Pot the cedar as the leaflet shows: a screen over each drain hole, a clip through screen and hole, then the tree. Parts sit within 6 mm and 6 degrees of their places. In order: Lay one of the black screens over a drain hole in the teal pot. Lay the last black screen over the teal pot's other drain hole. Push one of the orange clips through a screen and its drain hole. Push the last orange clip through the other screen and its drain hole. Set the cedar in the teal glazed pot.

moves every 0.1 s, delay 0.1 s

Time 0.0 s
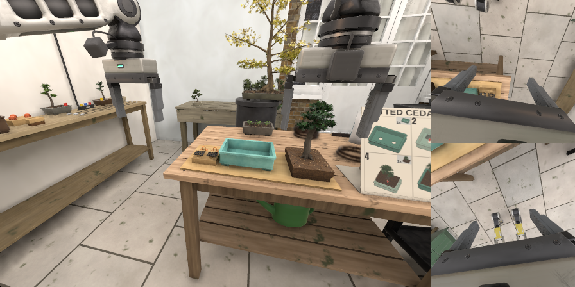C523 R549527316500600500593500462110e573486249 L455528347500600500407500538110e415493291

hold
R500498500 L500499500
R500494500e500494500 L500495500e500494500
R500489500e500488500 L500489500e500488500
R500484500e501483500 L500483500e500483500
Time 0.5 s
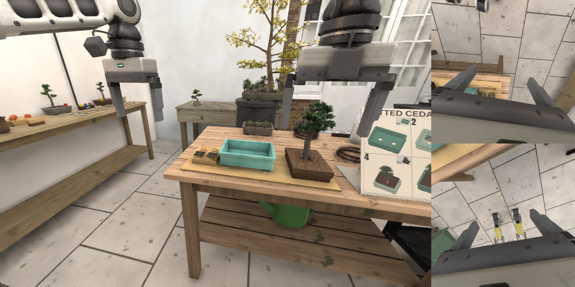C523 R549526316500600500593500462110e573486249 L455528347500600500407500538110e415493291

R500480500e500480500 L500479500e500480500
R500476500e499479500 L500476500e501478500
R500475500e498479500 L500475500e502478500
R500478500e499480500 L500478500e501479500
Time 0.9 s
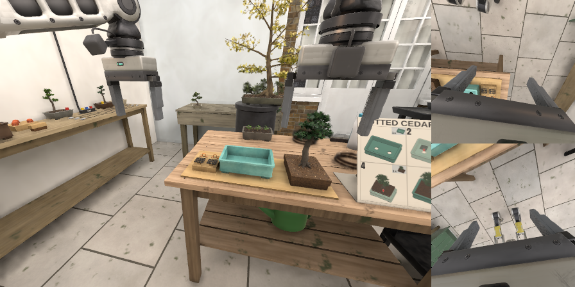C523 R549525316500600500593500462110e572485249 L455526347500600500407500538110e415493291

R500480500e500480500 L500480500e500480500
R500480500e500480500 L500480500e500480500
R500479500e500480500 L500480500e500480500
R500481500e500480500 L500481500e500480500
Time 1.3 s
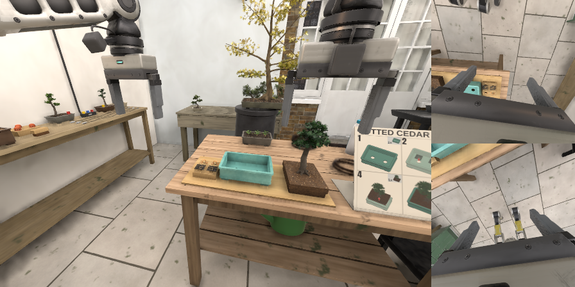C523 R549525316500600500592500462110e572485249 L455526347500600500407500538110e415492290

R500481500e500480500 L500481500e500480500
R500479500e500480500 L500480500e500480500
R500480500e501480500 L500480500e500480500
R500481500e501480500 L500481500e499480500
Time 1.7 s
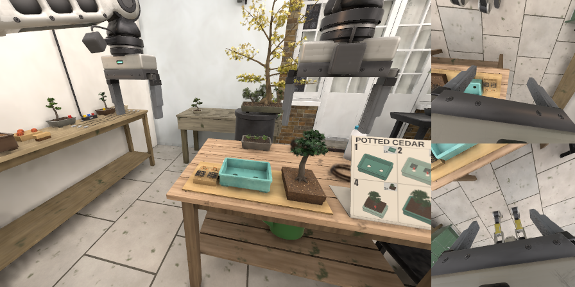C523 R549525316500600500593500462110e572486249 L455526347500600500407500538110e415492290

R500480500e500480500 L500480500e500480500
R500480500e500480500 L500480500e500480500
R500480500e500480500 L500480500e500480500
R500481500e500480500 L500481500e500480500
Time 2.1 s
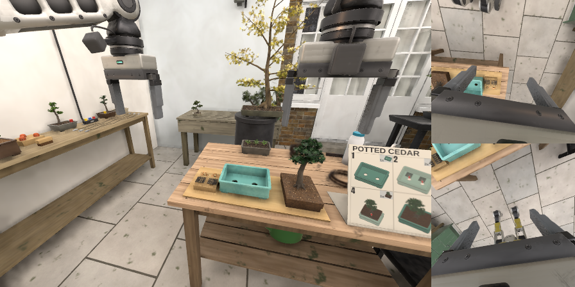C523 R549525316500600500593500462110e572486249 L455526347500600500407500538110e415492290

R500481500e500480500 L500480500e500481500
R500480500e500480500 L500480500e500481500
R500483500e501480500 L500483500e499481500
R500488500e502482500 L500489500e497484500
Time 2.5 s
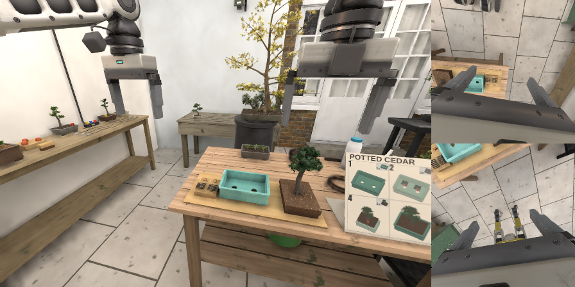C523 R549525316500600500593500462110e572485249 L455527347500600500407500538110e415493290

R500494500e502489500 L500494500e498491500
hold
hold
hold
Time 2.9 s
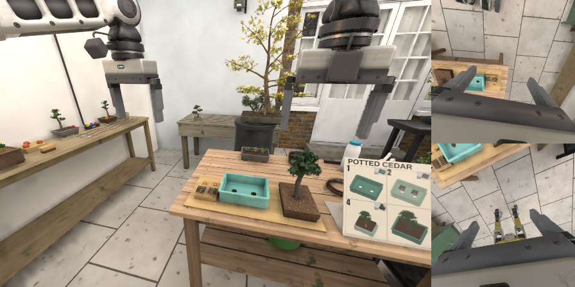C523 R549527316500600500592500462110e573486249 L455528347500600500407500538110e414493291

hold
B501500499
B505500492
B514500479
B525499464
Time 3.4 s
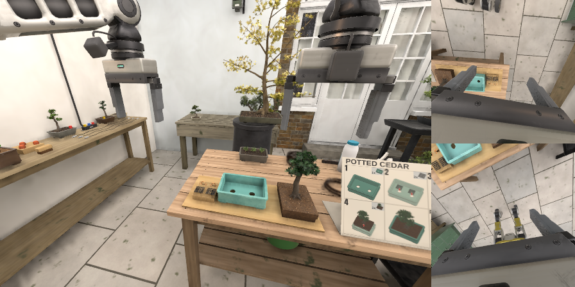C523 R549527316500600500593500462110e573486250 L455528347500600500407500538110e415493291

R503501502 L503501503 B535498451
B542498441
L502500501 B546498434
B548497430
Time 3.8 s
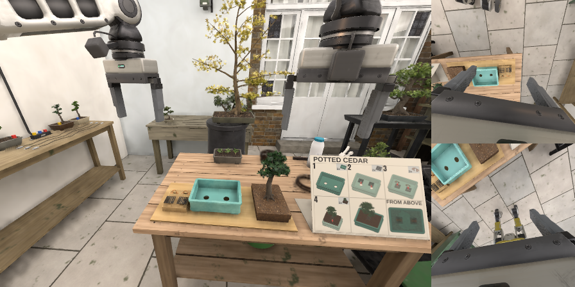C523 R549527316500600500592500462110e573486249 L455528347500600500407500538110e415493291

B549497430
B547497433
B542497439
B536498448
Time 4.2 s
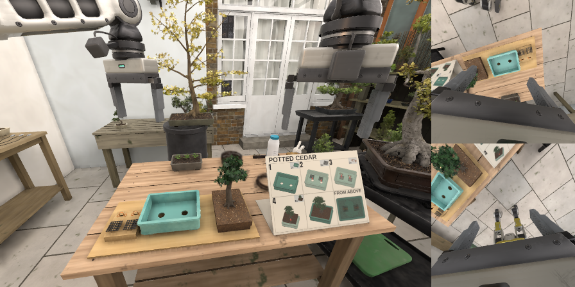C523 R549527316500600500593500462110e573485249 L455528347500600500407500538110e415493290

B528499459
B518499473
B508499488
R498499498 L497499497
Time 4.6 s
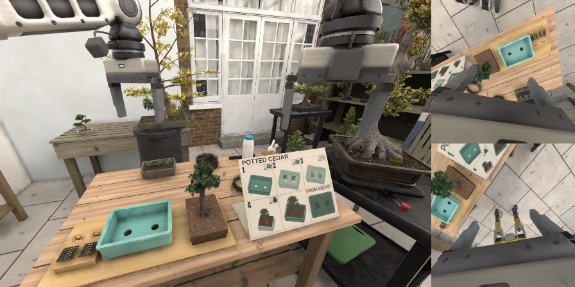C523 R549527316500600500593500462110e573486249 L455528347500600500407500538110e415493290

hold
hold
hold
hold
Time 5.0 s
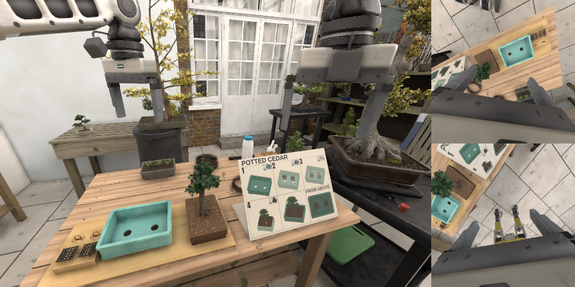C523 R549527316500600500593500462110e573486249 L455528347500600500407500538110e414493290

hold
L491510498500493500460
L482522497500485500460
L474531495500479500460
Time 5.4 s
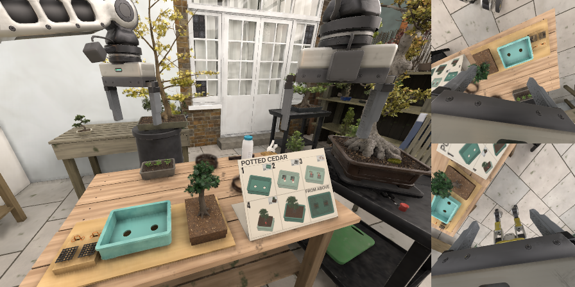C523 R549527316500600500593500462110e573486249 L451533346500600500404500527081e410495289

L470536494500475500476
L468538493500473500500
L468539493500473500500
L468539493500473500500
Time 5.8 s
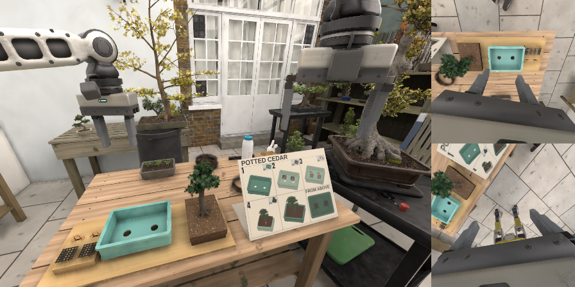C523 R549527316500600500593500462110e573486249 L437550343500600500401500488057e397505284

L467539494500472500500
L467539494500472500500
L469537493500474500500
L477528495500480500500
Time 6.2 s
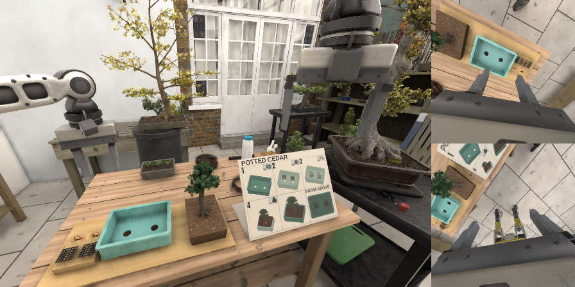C523 R549527316500600500593500462110e573486249 L423567341500600500414501448057e386522279

L484519497500486500500
L487515497499489501500
L488515497499490501500e495514494
L487517497500489501500e496493488
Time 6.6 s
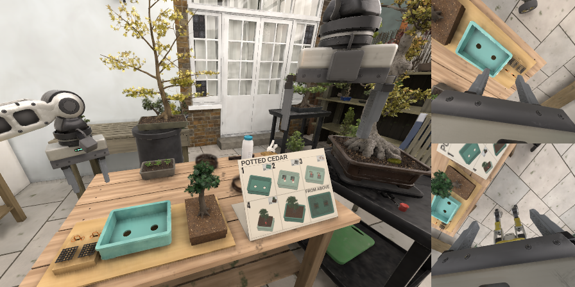C523 R549527316500600500593500462110e573486249 L417575340500600500426500433057e383533277

L480524496500483500500
L471534494500477500500
L467539493500473500500
L467539492500472500500
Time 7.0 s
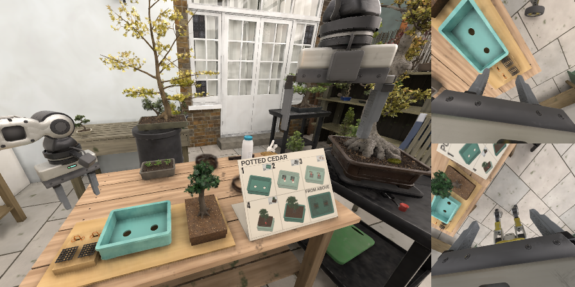C523 R549527316500600500593500462110e573486249 L406589338500600500452500412057e382524270

L467539493500473500500
L467539493500473500500
L467539493500473500500
L468538493500473501500
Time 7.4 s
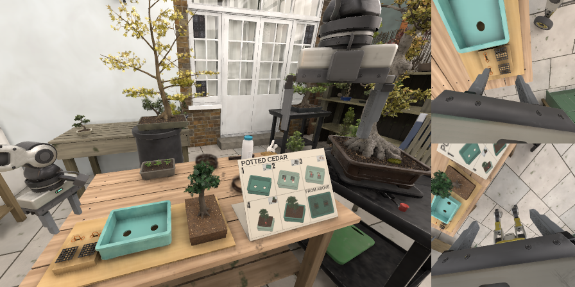C523 R549527316500600500593500462110e573486249 L391606335501600500492500400057e382523269

L474534494500475501500
L480529496500478500500
L485531497500486500500
L490535498
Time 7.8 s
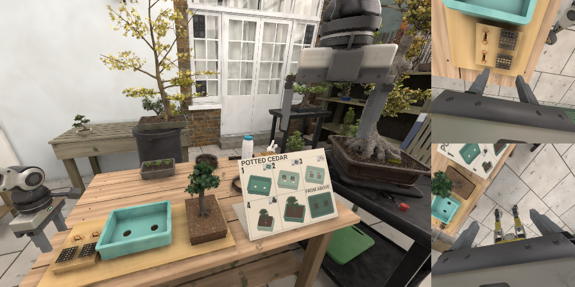C523 R549527316500600500593500462110e573486249 L381621333500600500524500403057e381527272

L494526499
L498513500
L500504500
hold
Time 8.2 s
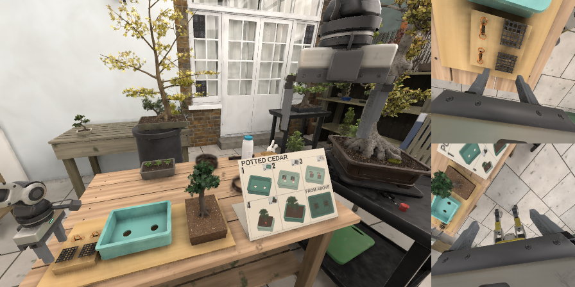C523 R549527316500600500593500462110e573486249 L380628333500600500524500403057e381532274

hold
L500506499
L500512499
L500514500
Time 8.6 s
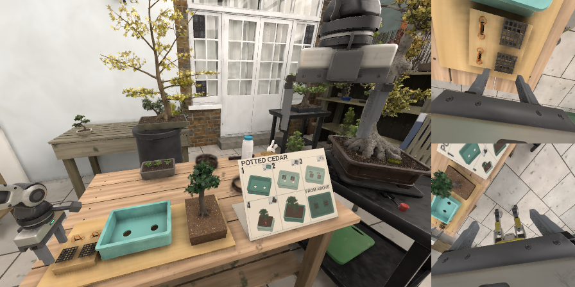C523 R549527316500600500593500462110e573486249 L380631332500600500524500403057e381533274

L500512501
L500509500
L500505500
hold
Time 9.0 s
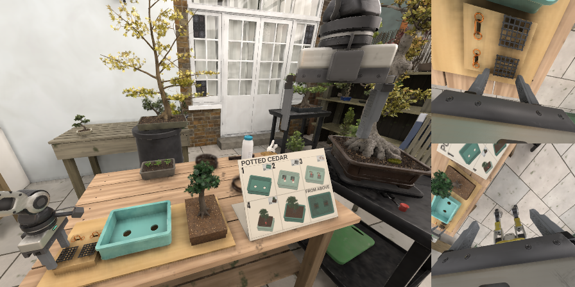C523 R549527316500600500593500462110e573486249 L380635332500600500524500403057e381536275

L500500500
hold
hold
L500500500500500500483
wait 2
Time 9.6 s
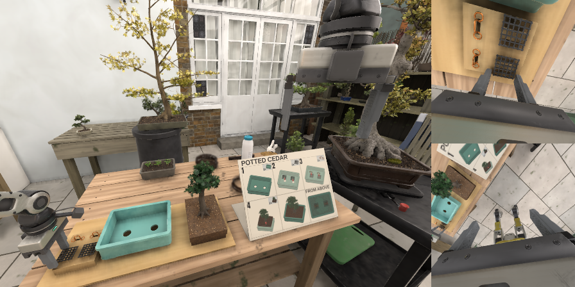C523 R549527316500600500593500462110e573486249 L380635332500600500524500403043e381536275

hold
L501493501
L502481501500500500496
L508471505
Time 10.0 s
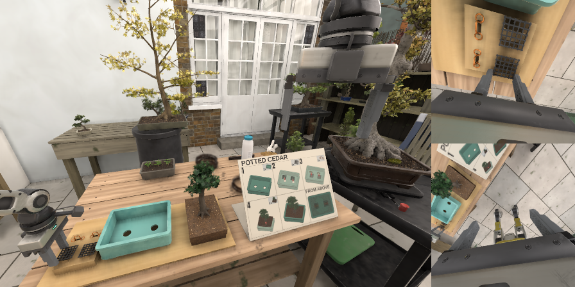C523 R549527316500600500593500462110e573486249 L380631333500600500524500403044e381533274

L520467511
L530472518
L537485523
L542495526
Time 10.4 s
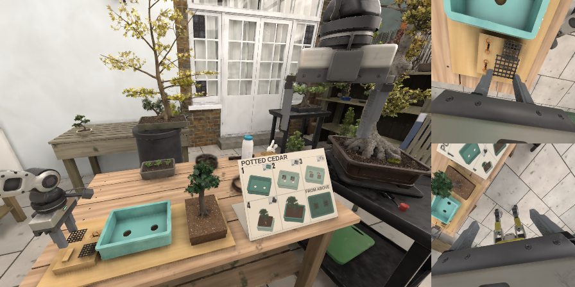C523 R549527316500600500593500462110e573486249 L392620340500600500524500403044e382534275

L544499526
L542505525
L540514524
L531523520
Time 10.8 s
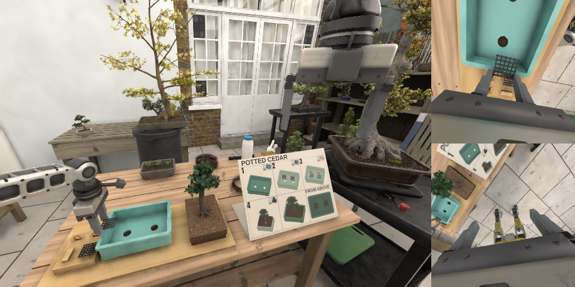C523 R549527316500600500593500462110e573486249 L411622351500600500524500403044e387553284

L518529512
L508526504
L503515501
L500506500
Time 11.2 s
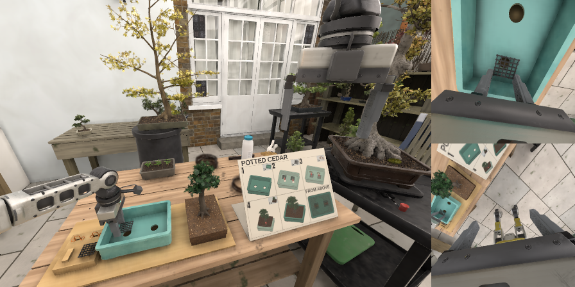C523 R549527316500600500593500462110e573486249 L416632354500600500524500403044e391561288

hold
hold
hold
hold
L500505501
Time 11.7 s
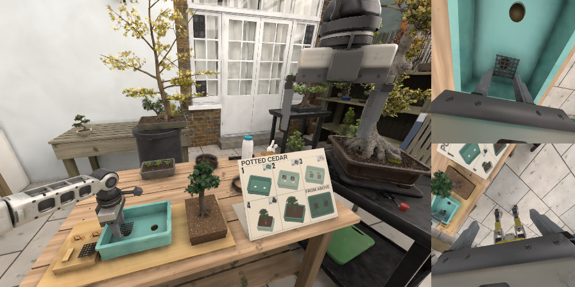C523 R549527316500600500593500462110e573486249 L416633354500600500524500403044e391561288

L500511501
L500513501
L500511501
L500508500
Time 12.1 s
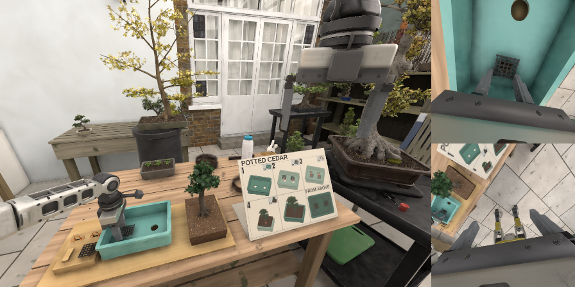C523 R549527316500600500593500462110e573486249 L416638354500600500524500403044e392564289

L500505500
hold
hold
L500501500
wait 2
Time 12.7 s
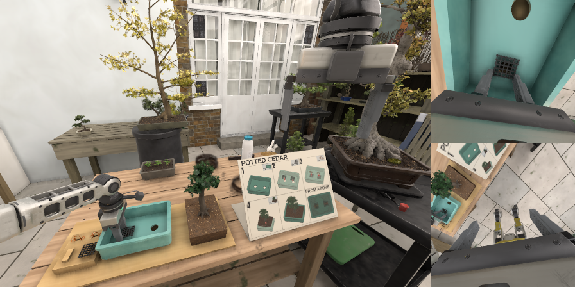C523 R549527316500600500593500462110e573486249 L416638354500600500524500403044e392564289

hold
L500500500
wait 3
L500500500500500500513
hold
hold
